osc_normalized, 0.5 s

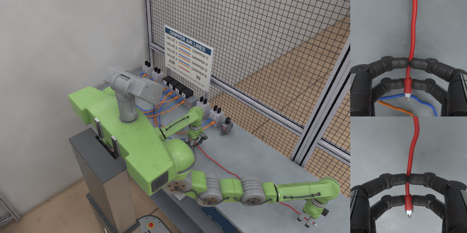R 535 -590 53, -5 0 -100, 100 7 -5, 0, tips 19 -8 130, 18 6 130, -18 11 128, -18 -12 129. L 494 88 24, 5 0 -100, -100 2 -5, 0, tips 18 8 129, 18 -7 129, -18 -12 129, -18 11 128. Base. Camera -290 -614 1217, 49 55 -68, 75 -66 1

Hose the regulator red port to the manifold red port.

[-0.124, 0.048, 0.179, -0.072, 0.250, 0.485, 1.00, 0.000, 0.000, 0.000, 0.000, 0.000, 0.000, 0.000, 0.000, 0.000, 0.000, 0.000, 0.000, -0.036, -0.043, 0.340, -0.057, -0.266, -0.486, 1.00, 0.000, 0.000, 0.000, 0.000, 0.000, 0.000, 0.000, 0.000, 0.000, 0.000, 0.000, 0.000, 0.000, 0.000, 0.000]
